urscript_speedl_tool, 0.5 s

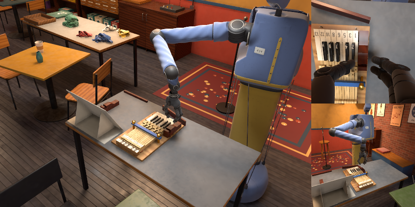R 141 1138 1559, 0 100 0, 76 0 -65, 43, tips 0 -34 177, 15 32 178, -15 32 178. Base. Camera 1293, 1 55 84, 100 -2 0

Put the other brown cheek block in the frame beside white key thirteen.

speedl(in_tool([0.018, -0.017, -0.002, 0.00, 0.00, 0.02]), a=5)
rq_move(183)
set_thumb([0.000, 0.000, 0.000])
set_index([0.000, 0.000, 0.000])
set_middle([0.000, 0.000, 0.000])
set_base([0.005, -0.001, 0.022])
